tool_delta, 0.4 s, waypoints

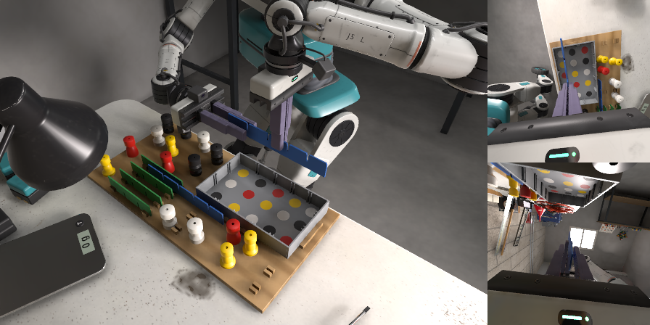R 0 489 624, 77 0 -64, 64 0 77, 24. L 67 478 571, 1 100 0, -65 0 -76, 2. Base. Camera 669, -1 68 73, 100 1 0

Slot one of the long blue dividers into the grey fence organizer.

R488501341500500500500 L497502588499499499498 B500500500
